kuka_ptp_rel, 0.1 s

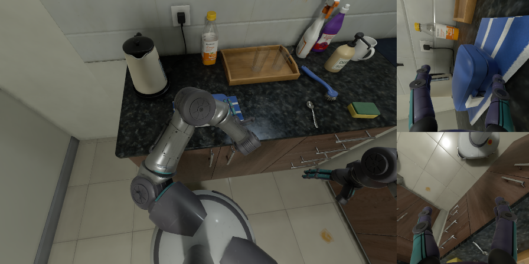R joints 163 25 28 101 -31 -76 -59, 303 -174 146, 0 0 -100, 0 100 0, 83, tips 0 -50 96, 8 49 97, -8 49 97. L joints 128 8 41 110 69 99 -32, 398 180 79, 59 76 -29, -11 -28 -95, 83, tips 0 49 97, 8 -49 97, -8 -50 97. Torso joints 201. Camera 33 41 583, 39 30 -87, 61 -79 0

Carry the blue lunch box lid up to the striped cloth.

L: PTP_REL {A1 4.33, A2 -1.91, A3 0.88, A4 0.36, A5 4.30, A6 -0.73, A7 -1.38}
